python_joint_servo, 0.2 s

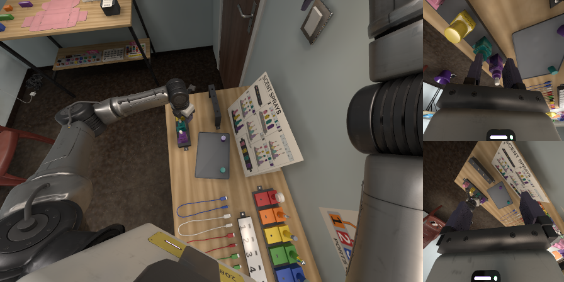R joints 106 -6 -62 41 75 -107 47, 640 44 591, 22 10 -97, 0 -99 -10, 94. L joints 51 51 -64 104 66 -90 37, 491 284 150, 0 0 -100, -19 -98 0, 41. Torso joints 387. Base. Head 24 69. Camera 211 23 750, 33 15 -93, 40 -91 0
right.servo_j([1.857, -0.107, -1.080, 0.712, 1.306, -1.861, 0.820])
right.gripper.move(0.094)
left.servo_j([0.897, 0.886, -1.121, 1.818, 1.150, -1.573, 0.646])
left.gripper.move(0.041)
torso.move(0.387)
base.move(0.000, 0.000, 0.000)
head.move(0.415, 1.201)

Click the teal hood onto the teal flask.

right.servo_j([1.857, -0.107, -1.080, 0.713, 1.306, -1.861, 0.820])
left.servo_j([0.862, 0.821, -1.147, 1.911, 1.093, -1.600, 0.789])
